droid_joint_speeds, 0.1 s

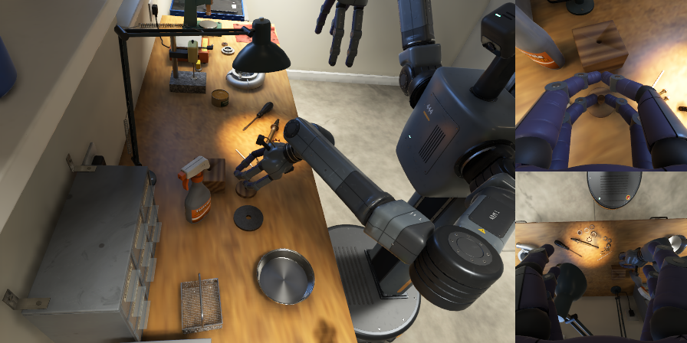R joints -11 138 46 98 -38 104 130, 426 -154 436, 0 0 -100, 0 100 0, 151, tips 22 -87 176, 22 87 176, -22 87 176, -22 -87 176. L joints 101 43 -102 113 -121 59 -27, 643 -5 70, 63 -22 -74, -33 -95 0, 0, tips 22 8 175, 22 -9 175, -22 -14 176, -22 15 176. Torso joints 597. Camera 738 664 811, -14 -67 -73, -99 8 11

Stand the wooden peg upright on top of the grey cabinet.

[0.00, -0.01, 0.00, 0.01, 0.00, -0.01, 0.00, 0.00, 0.000, 0.000, 0.000, 0.000, 0.000, 0.000, 0.000, 0.000, 0.000, 0.000, 0.000, 0.000, 0.25, 0.02, 0.07, -0.02, 0.32, 0.12, -0.13, 1.00, 0.000, 0.000, 0.000, 0.000, 0.000, 0.000, 0.000, 0.000, 0.000, 0.000, 0.000, 0.000, 0.004]
